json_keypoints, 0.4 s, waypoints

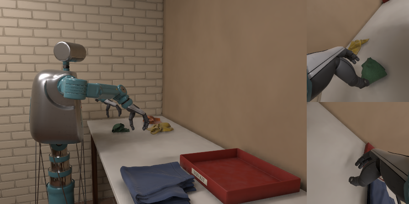R 400 -395 183, 0 0 -100, 98 -21 0, 42, tips 16 19 124, 21 75 125, 4 75 125. L 421 274 127, 10 -3 -99, -95 30 -11, 70, tips 15 -5 124, 22 -90 125, 4 -90 125. Base. Camera -40 -1695 520, 37 92 -14, 93 -37 1
{"right": {"points": [399.3, -394.3, 303.2, 369.4, -388.1, 183.0, 429.9, -401.3, 183.3], "thumb": [15.5, 18.5, 124.0], "index": [21.0, 75.4, 125.3], "middle": [4.1, 75.4, 125.4]}, "left": {"points": [408.4, 277.7, 246.8, 378.1, 287.6, 122.7, 463.5, 261.1, 132.3], "thumb": [15.1, -4.6, 124.2], "index": [21.6, -89.5, 125.4], "middle": [3.7, -89.6, 125.4]}, "base": [0.0, 0.0, 0.000]}

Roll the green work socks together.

{"right": {"points": [398.9, -394.2, 303.5, 369.1, -388.1, 183.4, 429.7, -401.2, 183.7], "thumb": [15.4, 18.6, 124.0], "index": [20.6, 75.3, 124.8], "middle": [4.2, 75.6, 125.4]}, "left": {"points": [391.6, 283.6, 218.8, 388.1, 284.4, 94.1, 450.8, 264.2, 110.8], "thumb": [15.2, -13.7, 124.3], "index": [21.5, -81.1, 125.4], "middle": [3.7, -81.3, 125.4]}, "base": [-0.1, 0.0, 0.000]}
